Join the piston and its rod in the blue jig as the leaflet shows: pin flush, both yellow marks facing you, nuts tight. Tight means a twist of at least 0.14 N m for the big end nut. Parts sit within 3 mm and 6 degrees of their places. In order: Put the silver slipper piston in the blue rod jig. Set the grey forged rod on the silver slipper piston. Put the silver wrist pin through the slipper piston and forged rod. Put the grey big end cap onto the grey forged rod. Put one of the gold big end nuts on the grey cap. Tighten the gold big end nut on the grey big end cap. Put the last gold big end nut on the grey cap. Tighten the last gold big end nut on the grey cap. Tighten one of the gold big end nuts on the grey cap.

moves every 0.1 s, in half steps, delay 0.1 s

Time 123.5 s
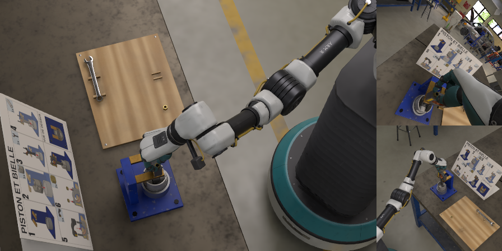C564 R488882405500600500402500480000t506538624i524553625m507545570r490541562l479540556e573866451

hold
Rt509506499i497495498
Rt509507498i497494497
Ri496494497
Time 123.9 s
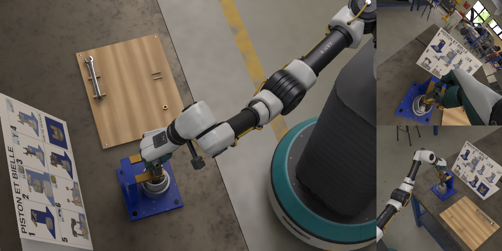C564 R488882405500600500402500480000t508536625i522555625m507545570r490541562l479540556e573866451

Rt509509497i496493497
Rt509509497
Rt508510497
Rt504500500i498501500
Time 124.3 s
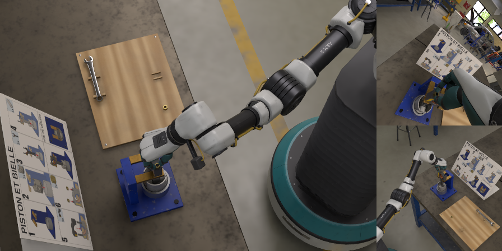C564 R488882405500600500402500480002t513534625i517557625m507545570r490541562l479540556e573866451

Rt503497500i499504500
Rt502496500i499505500
Rt499497500i501504500
Rt493499500i506501500
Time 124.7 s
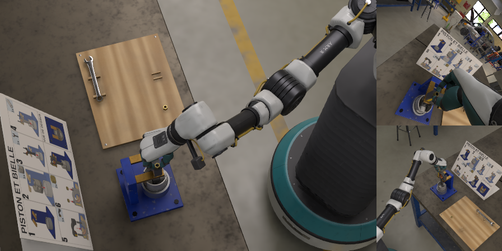C564 R488882404500600500402500480007t516531625i516561625m507545570r490541562l479540556e573866451

Rt489503500i510497500
Rt488506500i510495500
Rt494507499i506494499
Rt502509499i500492499
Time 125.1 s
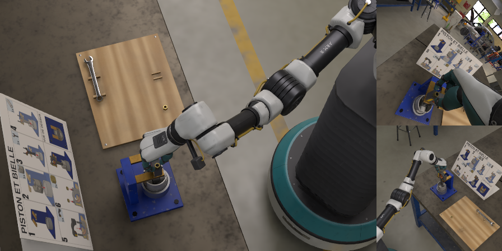C564 R488882405500600500402500480003t504533626i526558625m507545570r490541562l479540556e573866451

Rt508510499i496490498
Rt509509499i495490498
Rt509505499i496495498
hold
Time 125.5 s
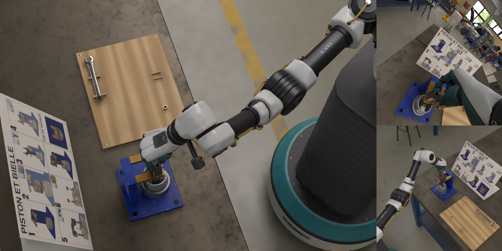C564 R488882405500600500402500480000t506539625i525552625m507545570r490541562l479540556e573866451

Rt509505499i496495497
Rt509507498
Rt509508498i496494497
Rt509509497
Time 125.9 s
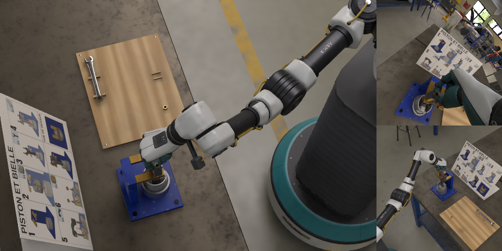C564 R488882405500600500402500480000t509536625i521555625m507545570r490541562l479540556e573866451

Rt509509497i497492497
hold
hold
Rt503499500i498502500
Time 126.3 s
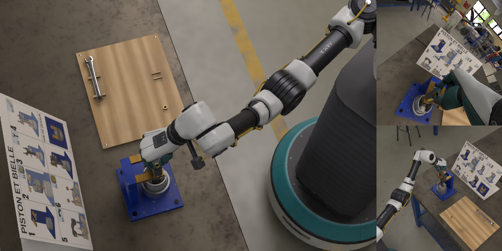C564 R488882405500600500402500480002t514534625i517557625m507545570r490541562l479540556e573866451

Rt503496500i499505500
Rt501496500
Rt496498500i504503500
Rt490501500i508499500
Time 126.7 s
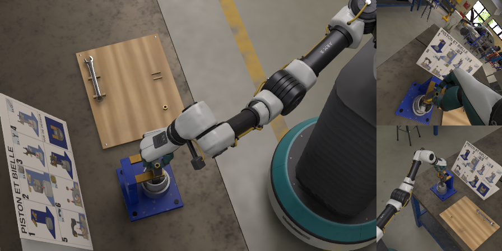C564 R488882404500600500402500480008t516530625i516561625m507545570r490541562l479540556e573866451

Rt488505500i511496500
Rt492507499i508494499
Rt498508499i502493499
Rt505509499i497491498
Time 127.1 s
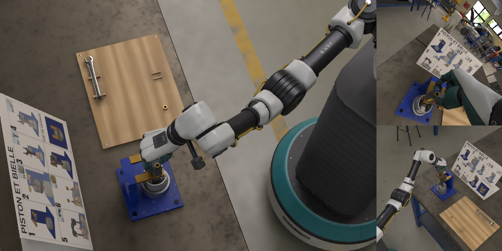C564 R488882405500600500402500480001t504535625i527557625m507545570r490541562l479540556e573866451

Rt508510499i495490498
Rt509506500i496494499
Ri497495498
Rt509505499i497495497
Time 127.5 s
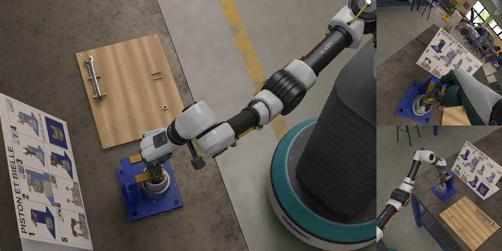C564 R488882405500600500402500480000t506538625i524553626m507545570r490541562l479540556e573866451

Rt509506498i497494497
Rt509507498i496494497
Rt509508497i496493497
Rt509509497i496493497
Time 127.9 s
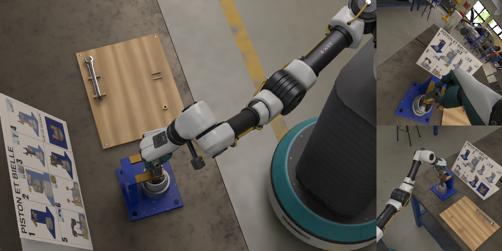C564 R488882405500600500402500480000t510535625i520556625m507545570r490541562l479540556e573866451

Rt509510497
hold
Rt503500500i499501500
Rt502497500i499504500
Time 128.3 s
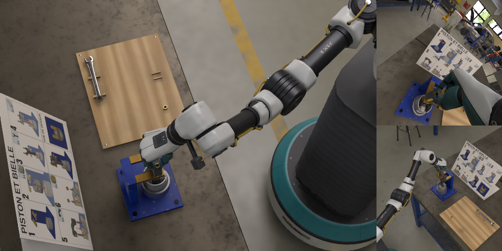C564 R488882405500600500402500480002t514534625i516557625m507545570r490541562l479540556e573866451

Rt501496500i499505500
Rt498497499i502504499
Rt493500500i507501500
Rt489504500i511497500
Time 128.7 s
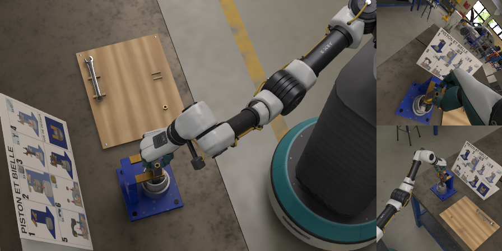C564 R488882404500600500402500480008t514530625i517562625m507545570r490541562l479540556e573866451

Rt489506500i510494500
Rt495507499i505493499
Rt502508499i498492499
Rt508510499i495490498
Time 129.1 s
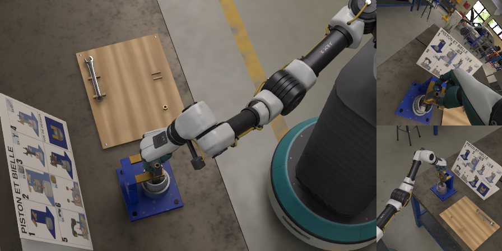C564 R488882405500600500402500480000t503536625i527556625m507545570r490541562l479540556e573866451

Rt510506499i495493498
hold
Ri497495498
Rt508506499i497494498
